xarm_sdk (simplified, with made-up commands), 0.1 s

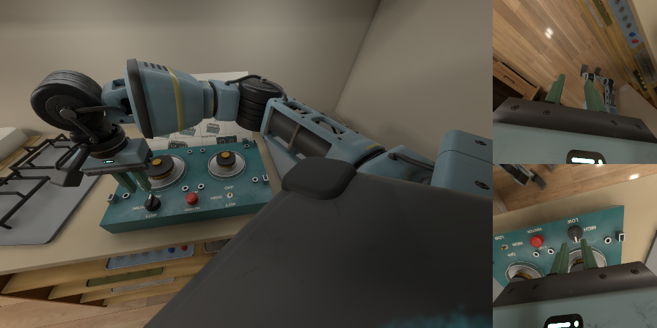R 497 -48 153, -1 1 -100, 59 80 0, 23. L 367 329 220, 0 0 -100, -2 -100 0, 38. Base. Head -46 46. Camera 152 -58 471, 48 -50 -72, -72 -70 0
right.set_servo_cartesian([496.6, -48.0, 153.0, 179.8, -0.8, 143.6])
right.set_gripper_position(176)
left.set_servo_cartesian([367.0, 328.5, 220.4, 179.9, 0.1, -1.0])
left.set_gripper_position(292)
base.move(0.0, 0.0, 0.0)
head.move(-45.9, 46.0)

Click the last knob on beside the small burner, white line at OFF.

right.set_servo_cartesian([496.7, -47.8, 152.8, 179.8, -0.8, 143.6])
left.set_servo_cartesian([367.0, 328.5, 220.5, 180.0, 0.1, -1.0])
base.move(1.1, 2.4, -0.6)
